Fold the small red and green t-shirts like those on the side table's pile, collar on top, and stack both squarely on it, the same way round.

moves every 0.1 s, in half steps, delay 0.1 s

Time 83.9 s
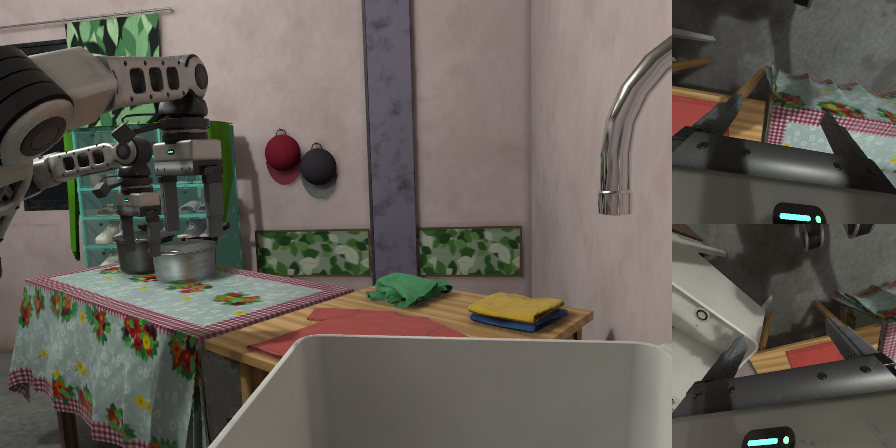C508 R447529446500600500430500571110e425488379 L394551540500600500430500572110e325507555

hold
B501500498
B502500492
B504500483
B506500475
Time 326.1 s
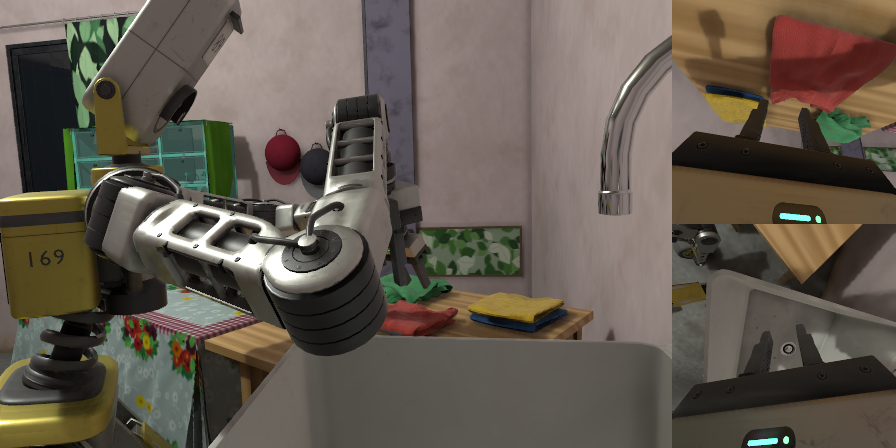C508 R514548426511598514595485528034e496530357 L543576548539585535432501573043e458539562

L465500545500490500500 B500500475
L468502544500490500500 B500500475
L467500546500490500500 B500500475
L467500546500490500500 B500500474
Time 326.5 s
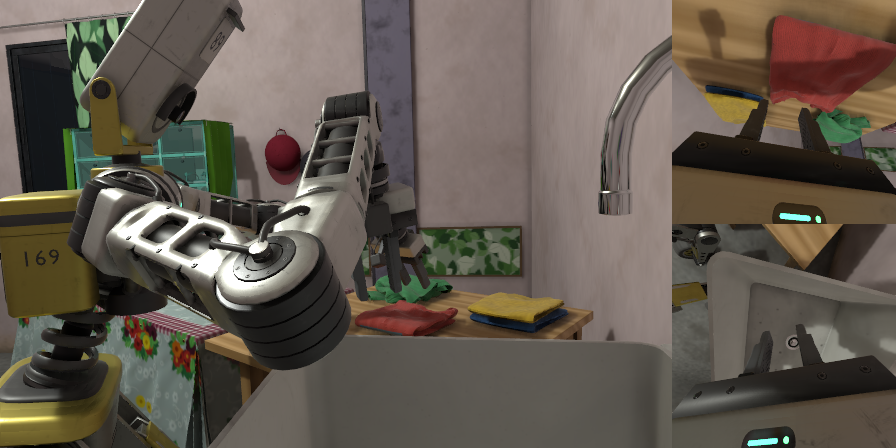C508 R511547418512598513597485521034e488530351 L543576548539585535432501573043e459540564

L465500545502490501500e471492527 B500500474
L465502545501490503500 B500500475
L466500547500490500500 B500500475
L466500547500490500500 B500500475
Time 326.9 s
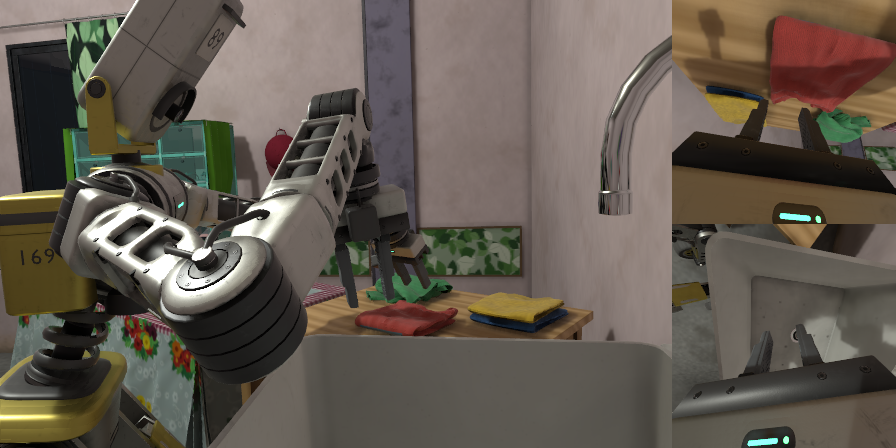C508 R508547410513598512598485513034e480530345 L543576548539585536432500573043e461539567

L467500546500488500500 B500500475
L465500545500488500500 B500500475
L465500545500490500500 B500500475
L467500546500490500500 B500500475
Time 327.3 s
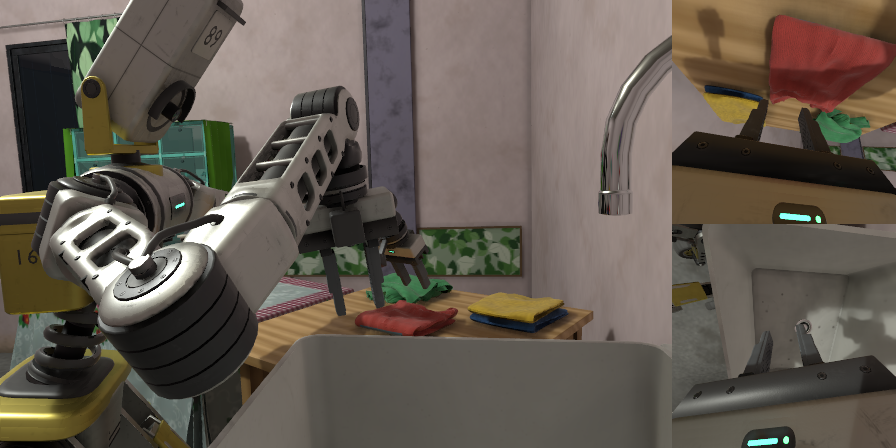C508 R505548403514598511599485506034e471530340 L543576548539585536432500573043e462539569

L467502546500490500500 B500500475
L465500545500490500500 B500500475
L465500545499490502500 B500500475
L467500546499490502500 B500500476
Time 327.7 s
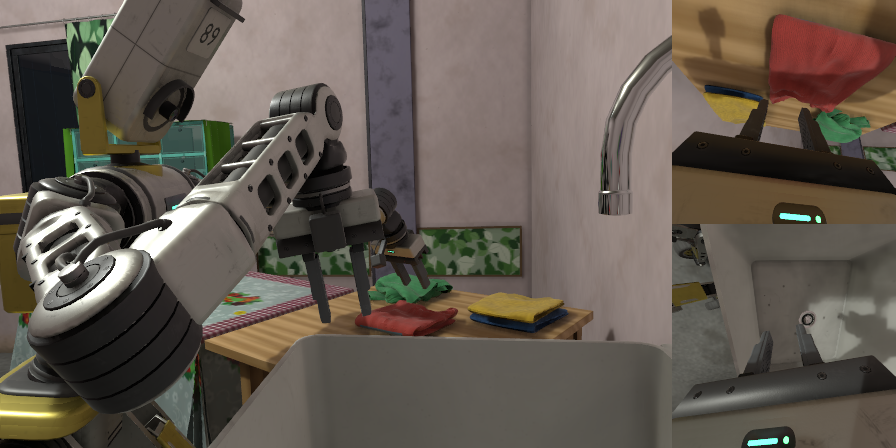C508 R500548396515598510599485498034e462530336 L543576548539585536432500573043e463537571

L468500544500490500500 B500500476
R502500501 L466500543500490500500 B500500477
L466500543500490500500 B500500477
L468500544500490500500 B500500477
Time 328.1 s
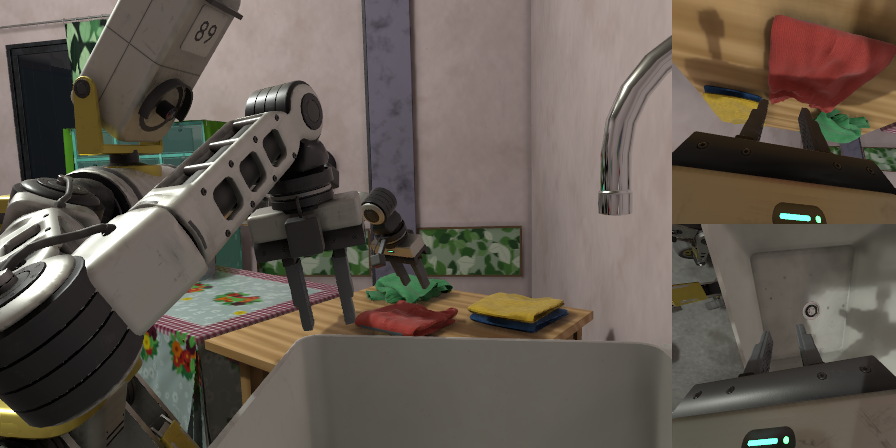C508 R496548390515598509599485491034e453530333 L542576548539585536432500573043e464535573

R499500502 L469500542500490500500 B500500477
L469500542500490500500 B500500478
R502500501 L470500540500492500500 B500500478
R502500501500498500500 L470500540500492500500 B500500479
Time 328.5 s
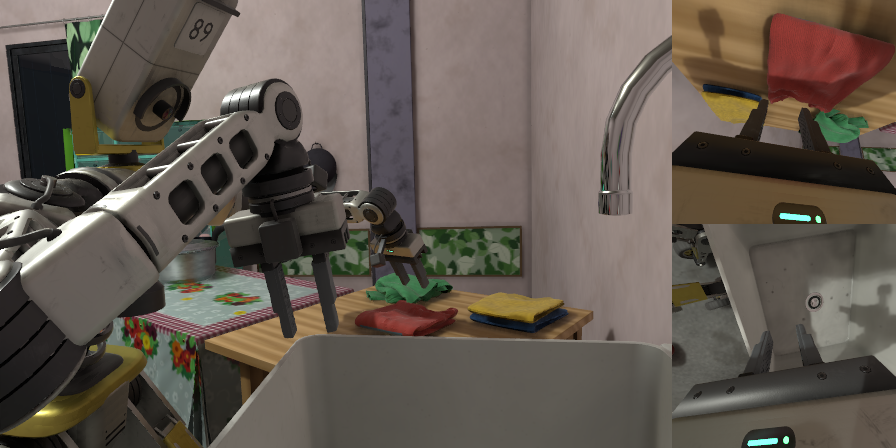C508 R491548384516598508598485484034e445530330 L542576549539585536431501573043e464532574

L470500540502492501500 B500500479
R501500503 L471500539500490500500 B500500480
L472500537500490500500 B500500480
R502500501 L472500537500492500500 B500500481
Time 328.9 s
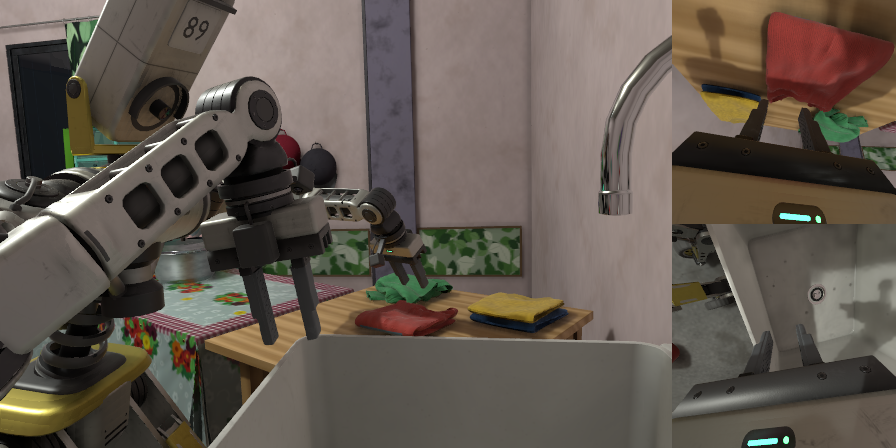C508 R487548379516598507597485479034e437530329 L542576549539585536431501573043e465528575

R502500501 L473500535500492500500 B500500481
L473500535500492500500 B500500482
R502500501 L474500533499492502500 B500500482
R502500501 L474500533499492502500 B500500483
